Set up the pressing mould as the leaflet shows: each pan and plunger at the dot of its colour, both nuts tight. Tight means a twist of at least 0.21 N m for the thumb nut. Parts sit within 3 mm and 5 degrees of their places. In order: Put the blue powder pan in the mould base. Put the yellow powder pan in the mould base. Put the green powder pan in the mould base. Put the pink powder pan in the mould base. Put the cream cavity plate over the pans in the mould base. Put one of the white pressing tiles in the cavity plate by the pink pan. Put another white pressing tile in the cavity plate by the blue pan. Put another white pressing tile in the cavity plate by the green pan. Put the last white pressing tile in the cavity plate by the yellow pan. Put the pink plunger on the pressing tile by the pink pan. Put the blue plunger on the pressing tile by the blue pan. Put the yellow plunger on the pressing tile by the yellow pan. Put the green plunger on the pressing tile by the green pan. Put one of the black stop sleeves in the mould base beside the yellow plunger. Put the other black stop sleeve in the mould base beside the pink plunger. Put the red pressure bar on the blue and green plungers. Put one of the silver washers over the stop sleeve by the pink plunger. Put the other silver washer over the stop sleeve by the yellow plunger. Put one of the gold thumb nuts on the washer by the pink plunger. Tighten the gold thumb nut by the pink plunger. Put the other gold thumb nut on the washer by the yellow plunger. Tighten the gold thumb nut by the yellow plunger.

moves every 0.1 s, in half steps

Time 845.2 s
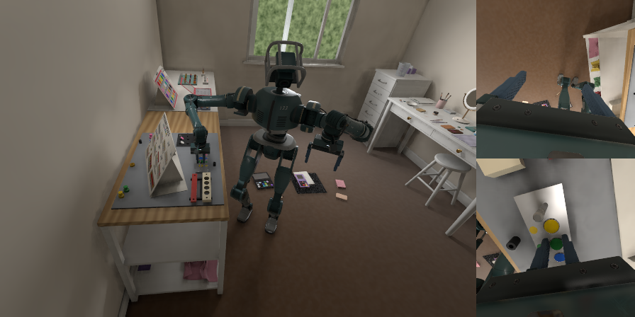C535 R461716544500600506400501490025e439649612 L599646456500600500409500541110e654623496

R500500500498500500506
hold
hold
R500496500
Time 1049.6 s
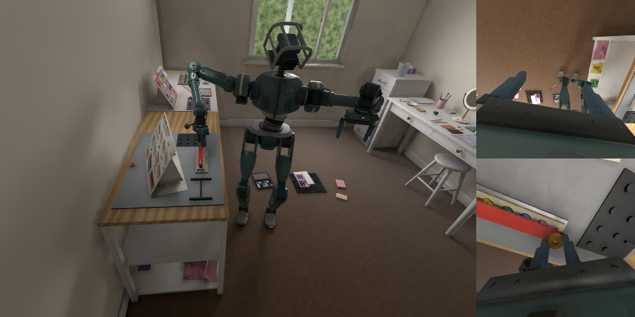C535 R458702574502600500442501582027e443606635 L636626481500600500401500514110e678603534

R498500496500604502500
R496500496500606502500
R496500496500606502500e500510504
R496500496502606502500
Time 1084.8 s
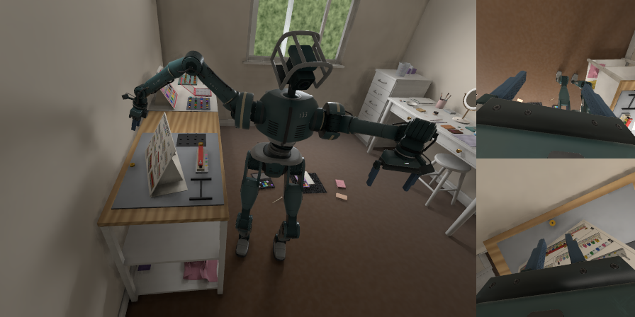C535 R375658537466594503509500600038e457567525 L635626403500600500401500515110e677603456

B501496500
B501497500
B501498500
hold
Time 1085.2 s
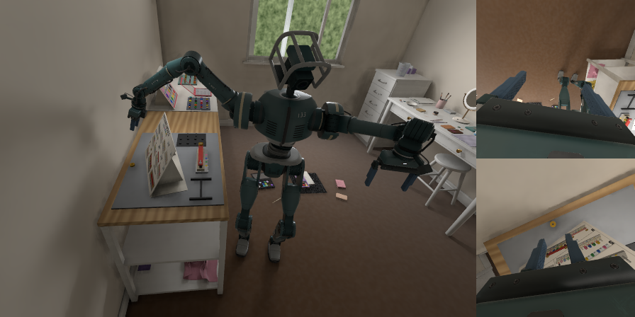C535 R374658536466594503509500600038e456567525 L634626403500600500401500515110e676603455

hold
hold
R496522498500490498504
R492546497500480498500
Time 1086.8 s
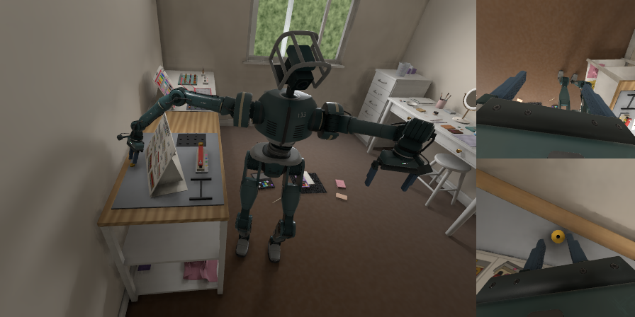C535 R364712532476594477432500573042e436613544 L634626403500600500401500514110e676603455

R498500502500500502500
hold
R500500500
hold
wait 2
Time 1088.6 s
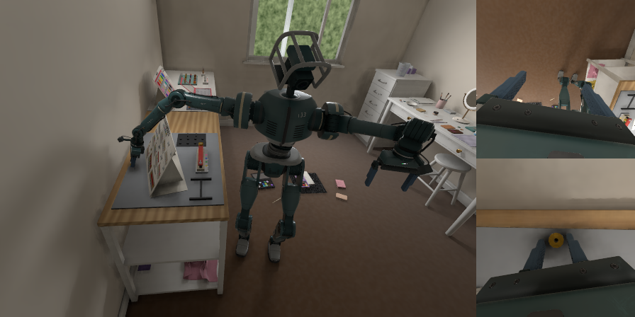C535 R362717532468594489468500595042e436615540 L634626402500600500401500515110e676603455

R496512498
hold
hold
R502500500500500500482
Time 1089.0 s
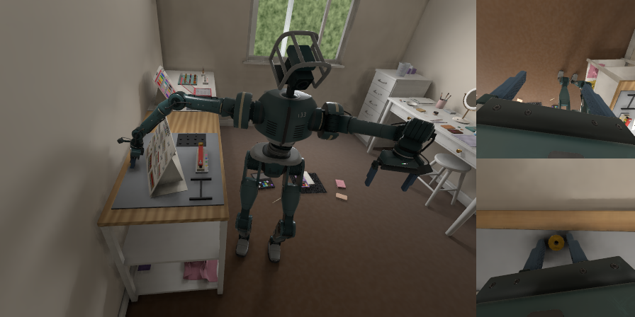C535 R362719532468594489468500595042e435617540 L634626403500600500401500515110e676603455

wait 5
R500500500500500500492
hold
hold
hold
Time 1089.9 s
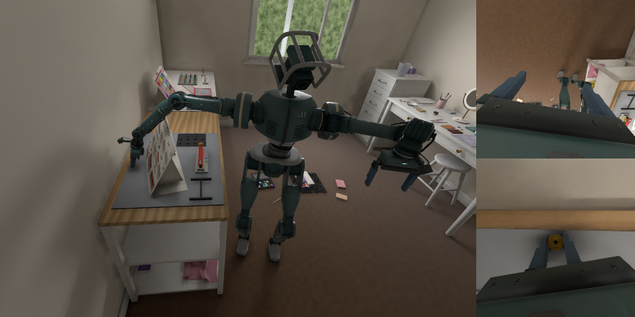C535 R362719532468594489468500595029e435617540 L634626403500600500401500515110e676603455

hold
R500482500
R500460498
R501434492500498500500
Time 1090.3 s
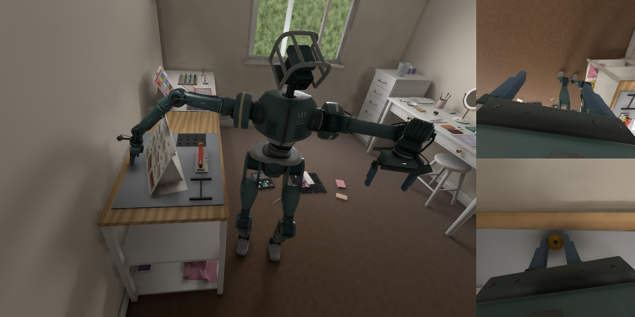C535 R362713531468594489467500595029e436613541 L634626403500600500401500515110e676603455

R508416483502492498500
R516416462506484495500
R526432437510476495500
R534462418512468495500
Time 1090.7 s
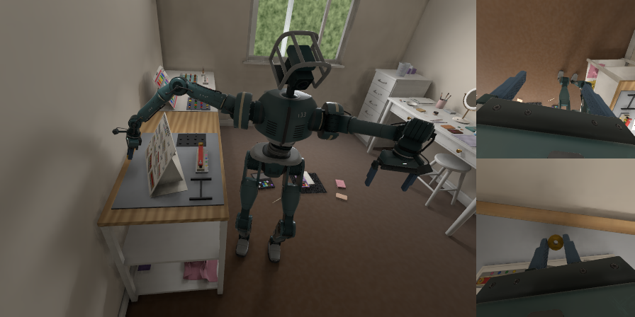C535 R366697521472595490454496589029e439598539 L634626403500600500401500515110e676603455

R539486408512462495500
R541498404511460493500
R541500402511460493500
R541500402511460493500e500500456
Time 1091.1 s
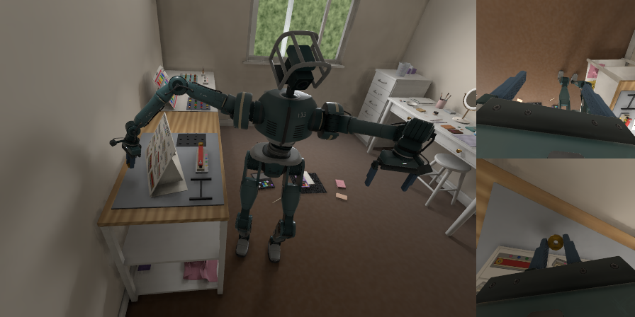C535 R375696499480598492429491570029e439595531 L634626403500600500401500515110e676603455

R543502401509460493500
R541502404507460493500
R541500404507460493500
R541500404507460493500
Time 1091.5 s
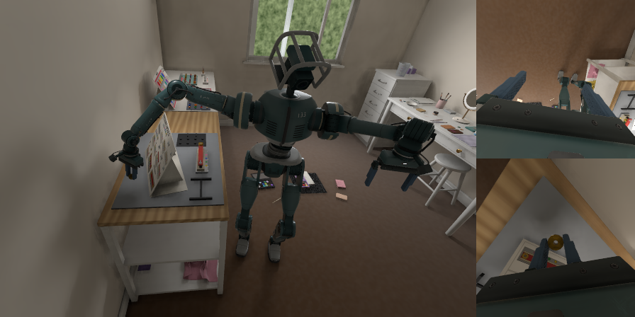C535 R384696478487599494411491544029e438597521 L634626403500600500401500515110e676603455

R541498404505460493500
R545498407505454491500
R550498411505450491500
R561500420503458492500
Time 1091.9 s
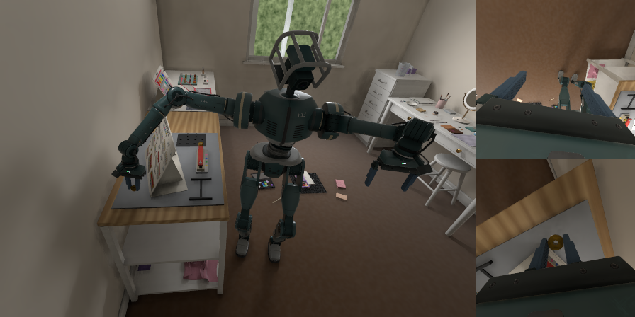C535 R394696458495600495401495510029e439601510 L634626402500600500401500515110e676603455

R576500428501466492500
R592500453501468494500
R600498476501466494500
R602498500501460492500e509464511
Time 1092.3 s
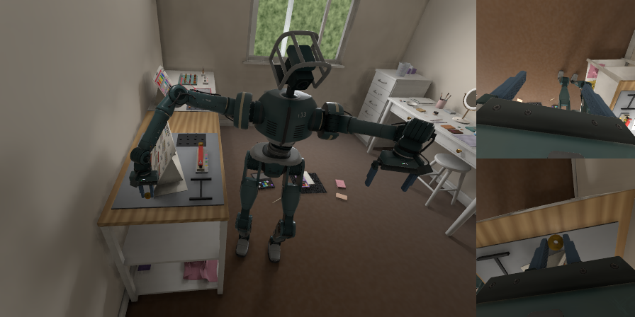C535 R412696449500600496401500488029e442597505 L634626402500600500401500515110e676603455

R606500518501452490500e504468522
R603500530501454488500e501474530
R600498535499458488500
R600500539499456490500
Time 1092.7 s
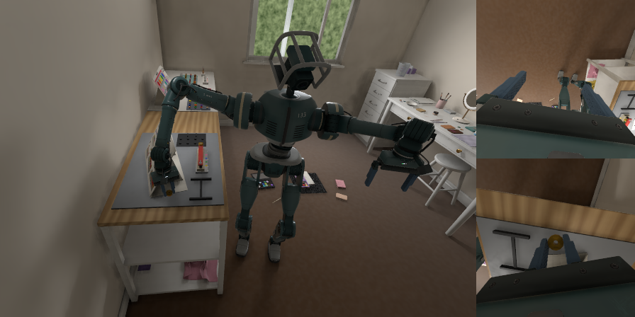C535 R435696455509600497411506454029e443590510 L634626402500600500401500514110e676603455

R599500543499456490500
R591498552499458488500
R584498562497458488500
R568500578495460490500e502482544
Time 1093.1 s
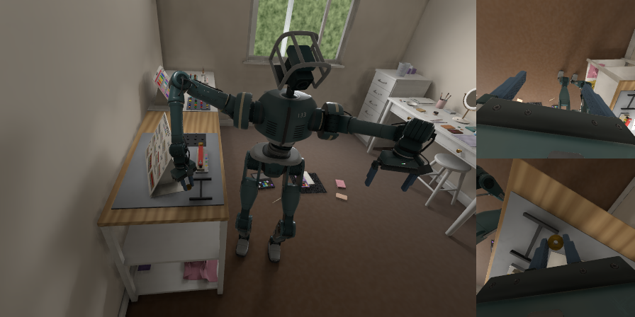C535 R458696468518598499435511424029e443587518 L634626402500600500401500515110e676603455

R551500592495464490500e505478552
R532498599495462490500e506480564
R516498601495460490500e508482567
R506500606495458488500e515482569
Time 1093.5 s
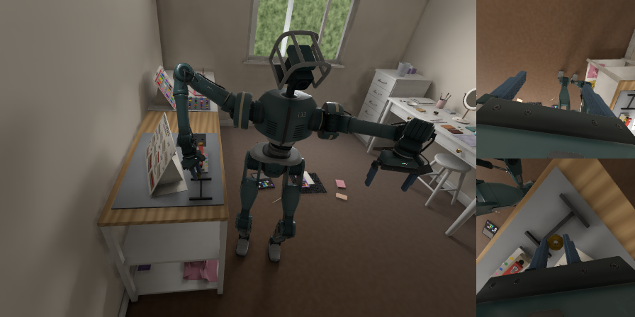C535 R465695490525597500462510408029e445582532 L634626403500600500401500514110e676603455

R500500606493458489500e519482569
R496498607493458489500
R494498605493460489500
R492500603491462489500
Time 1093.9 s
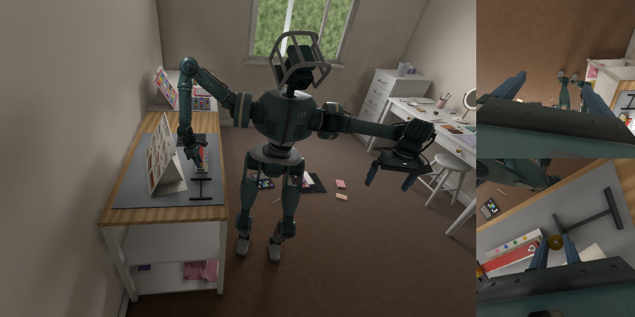C535 R464695513533594502493505400029e449578547 L634626403500600500401499515110e676603455

R493502595491466491500
R495506571493474495500
R496510543498484496500
R496508520
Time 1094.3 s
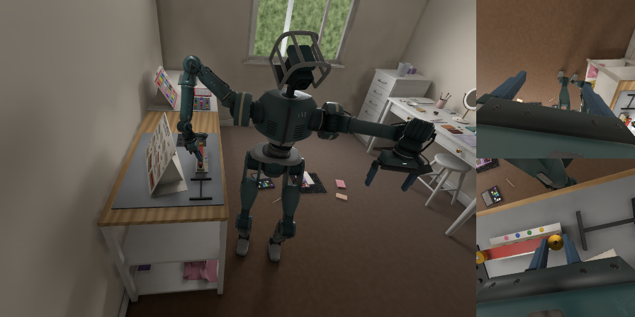C535 R463697526536593503509500400029e453578557 L634626403500600500401499514110e676603455

R499504506500498500500
hold
hold
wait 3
R498498502500492500500
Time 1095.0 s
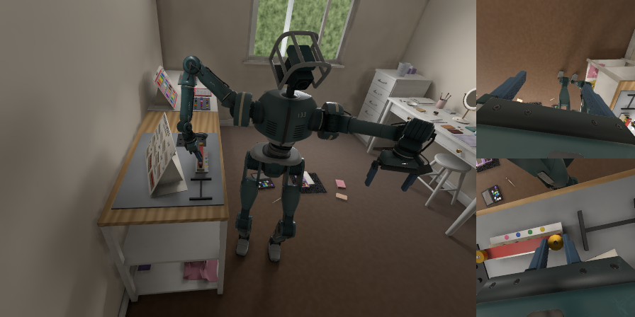C535 R463697527536593503510500400029e453578557 L634626403500600500401500515110e676603455

R498498502500482500500
R498496504500474500500
R498496504500470500500
R498500504500474500500
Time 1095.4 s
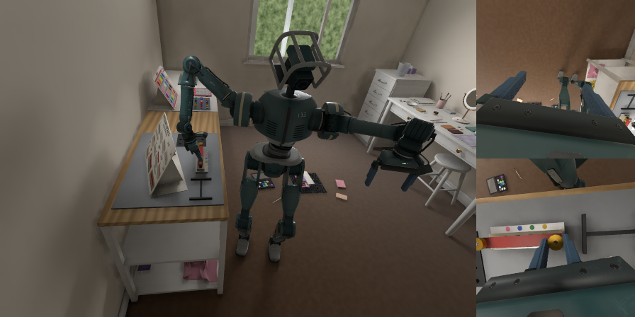C535 R463697527535593510528500404029e453578556 L634626402500600500401500515110e676603455

R500504502502484500500
R500504502502492500500
R500500502500498500500
hold
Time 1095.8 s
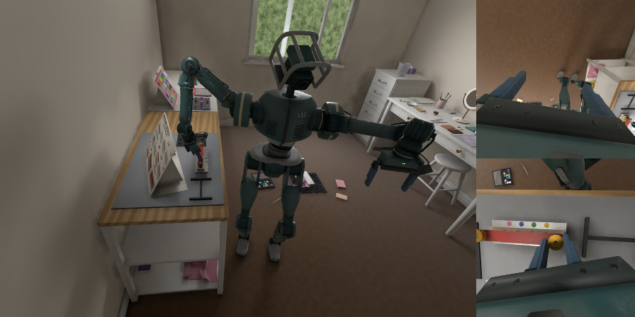C535 R463697528534593513535500406029e452579555 L634626402500600500401500515110e676603455

hold
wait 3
R500502500
R500508498
R500510500
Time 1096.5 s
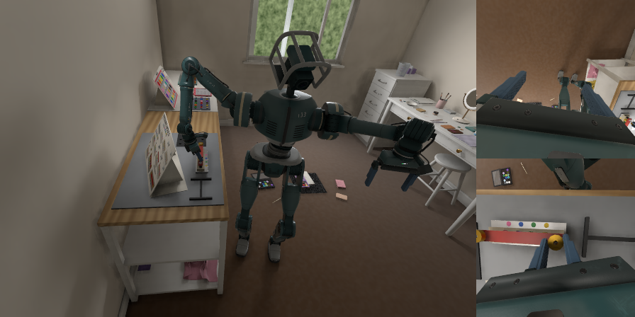C535 R463698528534593513535500406029e451579554 L634626403500600500401500515110e676603455

R500510500
R500510500
R500510500
R500510500
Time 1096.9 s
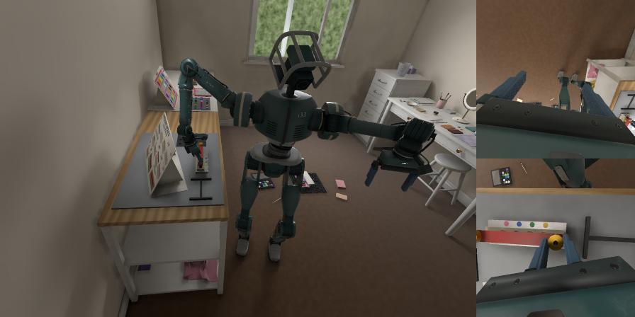C535 R463700528534593513535500406029e450581553 L634626403500600500401500515110e676603455

R500508500
R500506500
hold
R500500500
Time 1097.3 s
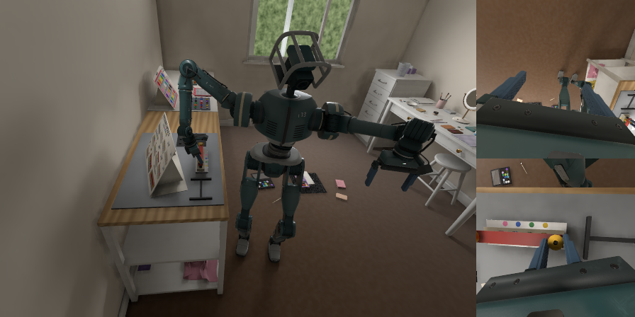C535 R463701528534593513535500406029e449582553 L634626403500600500401500515110e676603455

hold
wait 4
R500500498500500500514
R500500498500500500509
hold
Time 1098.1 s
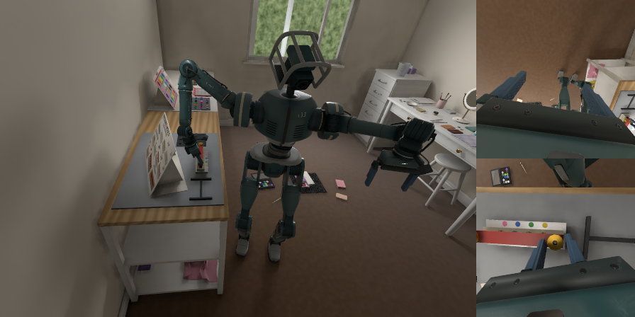C535 R463701528534593513535500406038e449582553 L634626403500600500401500514110e676603455

hold
R498494502
R500484502
R500478500
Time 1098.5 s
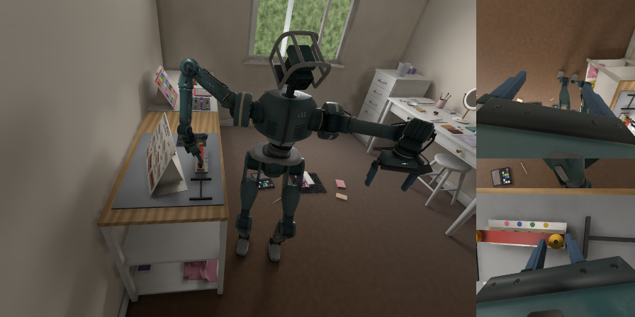C535 R463699528534593513535500406038e450581554 L634626403500600500401500515110e676603455

R500476500
R502480500
hold
hold
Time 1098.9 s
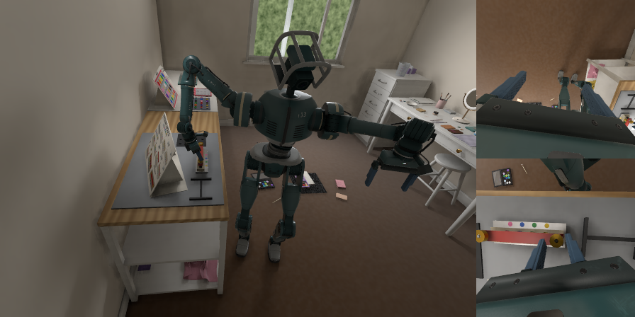C535 R463696528534593513535500406038e453578555 L634626403500600500401500515110e676603455

hold
R498500498
B499500500
R498500496 B498501500
R497500492 B496501500
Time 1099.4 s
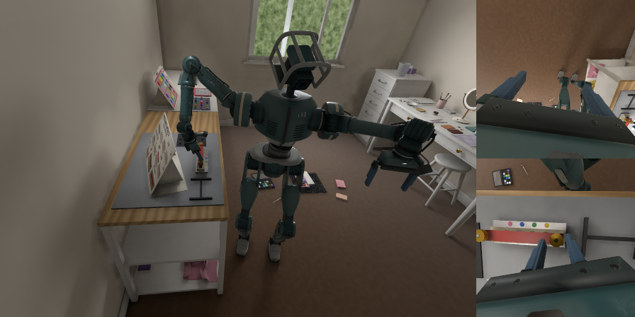C535 R463696528534593513535500406038e453578556 L634626403500600500401500515110e676603456

R497500490 B495501500
R495500488 B494501500
R493500487 B493502500
R494500484 B492502500
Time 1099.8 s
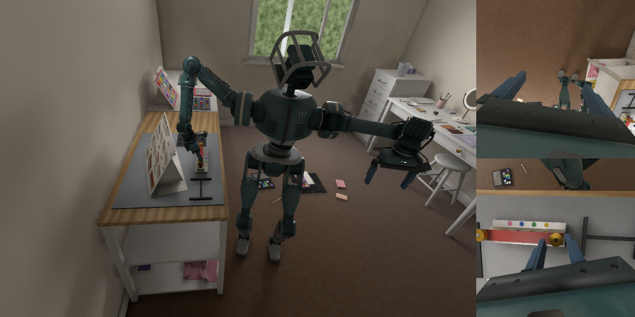C535 R463696527534593513535500406038e452579557 L635626405500600500401500515110e677603458

R494500482 B491503500
R492500481 B489503500
R490500479 B488503500
R490500477 B488503500
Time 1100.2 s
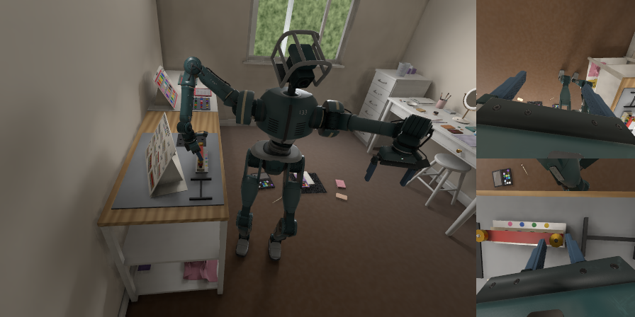C535 R463696528534593513535500406038e453581561 L637626410500600500401500515110e679603463

R490500475 B487503500
R489500473 B486503500
R490500475 B486503500
R489500473 B486504499
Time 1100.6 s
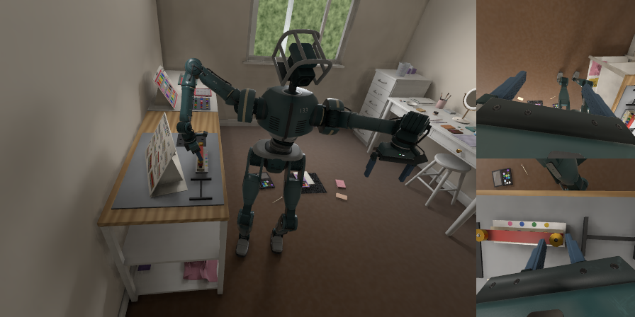C535 R463696528534593513535500406038e453584565 L639626416500600500401500515110e681603468

R489500471 B485504499
R487500469 B484504500
R487500471 B484504500
R487502471 B484504500
